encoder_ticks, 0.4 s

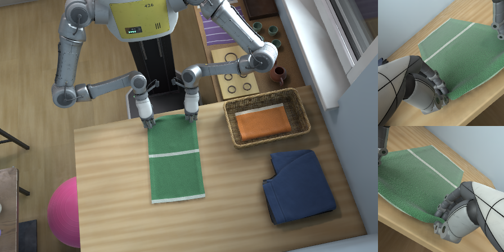R joints 30 35 -96 124 -15 -93 103, 384 -59 16, 7 2 -100, 100 1 7, 8, tips 17 42 131, 24 65 134, 7 69 134, -11 68 131. L joints 49 49 -117 127 -15 -78 118, 397 131 17, 5 -3 -100, -99 15 -6, 0, tips 17 -43 133, 25 -59 135, 7 -61 134, -11 -56 131. Torso joints 823. Base. Camera 1072 62 1534, -38 4 -92, 18 98 -4
2394,2444,959,3455,1877,994,3224,8,17,42,131,24,65,134,7,69,134,-11,68,131,2611,2601,721,3497,1881,1162,3393,0,17,-43,133,25,-59,135,7,-61,134,-11,-56,131,823,0,0,2048

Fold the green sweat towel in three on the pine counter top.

2396,2445,964,3446,1882,1005,3223,0,16,46,130,24,60,133,7,65,134,-11,64,131,2610,2599,721,3491,1881,1165,3394,0,18,-54,129,23,-51,132,6,-58,133,-11,-57,131,822,0,0,2048
